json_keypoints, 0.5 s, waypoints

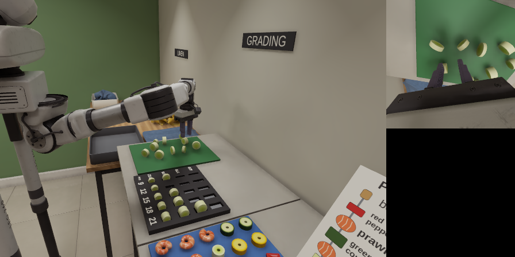R 748 161 86, 0 -1 -100, -89 -46 1, 34. Base. Camera 408 -770 492, 35 87 -36, 93 -36 3
{"arm": {"points": [748.1, 161.2, 205.9, 771.5, 172.8, 85.8, 723.6, 148.4, 86.1]}, "base": [0.0, 0.0, 0.000]}

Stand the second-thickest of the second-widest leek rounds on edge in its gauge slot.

{"arm": {"points": [757.5, 204.4, 189.8, 782.3, 214.0, 69.8, 731.9, 195.1, 69.9]}, "base": [-0.1, -0.5, 0.000]}
